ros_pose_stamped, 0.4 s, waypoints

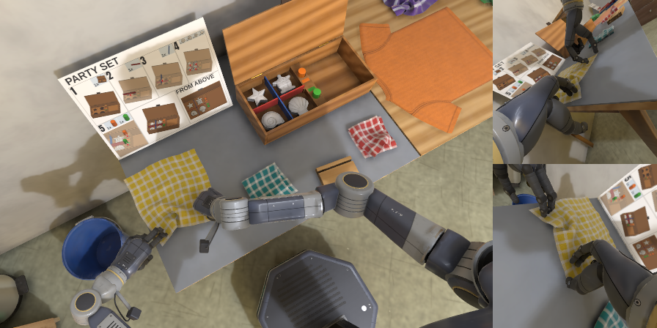R 493 205 18, -12 -6 -99, 87 48 -13, 30, tips 15 24 124, 24 69 125, 6 69 125, -10 40 66, -21 39 59. L 490 397 -3, 20 -33 -92, -47 80 -39, 69, tips 15 -5 124, 24 -89 125, 7 -90 125, -10 -40 66, -22 -39 59. Base. Camera 303 173 946, 29 -14 -95, -47 -88 -1
right_pose: {position: {x: 0.4926, y: 0.2050, z: 0.0177}, orientation: {x: -0.507, y: -0.859, z: 0.056, w: 0.034}}
right_gripper: {position: 0.0295}
right_thumb: {thumb_x: 0.0145, thumb_y: 0.0244, thumb_z: 0.1239}
right_index: {index_x: 0.0237, index_y: 0.0691, index_z: 0.1253}
right_middle: {middle_x: 0.0064, middle_y: 0.0687, middle_z: 0.1248}
right_ring: {ring_x: -0.0097, ring_y: 0.0401, ring_z: 0.0657}
right_little: {little_x: -0.0213, little_y: 0.0387, little_z: 0.0593}
left_pose: {position: {x: 0.4898, y: 0.3973, z: -0.0027}, orientation: {x: -0.257, y: 0.946, z: -0.189, w: 0.056}}
left_gripper: {position: 0.0695}
left_thumb: {thumb_x: 0.0149, thumb_y: -0.0052, thumb_z: 0.1243}
left_index: {index_x: 0.0239, index_y: -0.0894, index_z: 0.1253}
left_middle: {middle_x: 0.0065, middle_y: -0.0899, middle_z: 0.1253}
left_ring: {ring_x: -0.0099, ring_y: -0.0397, ring_z: 0.0663}
left_little: {little_x: -0.0216, little_y: -0.0389, little_z: 0.0594}
base: {forward: 0.0000, left: 0.0000, turn_left: 0.000}

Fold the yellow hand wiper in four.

right_pose: {position: {x: 0.4546, y: 0.2007, z: 0.0150}, orientation: {x: -0.507, y: -0.859, z: 0.062, w: 0.036}}
right_gripper: {position: 0.0299}
right_thumb: {thumb_x: 0.0147, thumb_y: 0.0246, thumb_z: 0.1239}
right_index: {index_x: 0.0239, index_y: 0.0694, index_z: 0.1255}
right_middle: {middle_x: 0.0061, middle_y: 0.0690, middle_z: 0.1256}
right_ring: {ring_x: -0.0097, ring_y: 0.0401, ring_z: 0.0658}
right_little: {little_x: -0.0210, little_y: 0.0387, little_z: 0.0593}
left_pose: {position: {x: 0.4558, y: 0.3996, z: -0.0069}, orientation: {x: -0.254, y: 0.942, z: -0.211, w: 0.058}}
left_gripper: {position: 0.0725}
left_thumb: {thumb_x: 0.0149, thumb_y: -0.0032, thumb_z: 0.1243}
left_index: {index_x: 0.0229, index_y: -0.0922, index_z: 0.1252}
left_middle: {middle_x: 0.0065, middle_y: -0.0904, middle_z: 0.1262}
left_ring: {ring_x: -0.0099, ring_y: -0.0398, ring_z: 0.0665}
left_little: {little_x: -0.0214, little_y: -0.0389, little_z: 0.0592}
base: {forward: 0.0000, left: 0.0001, turn_left: 0.000}
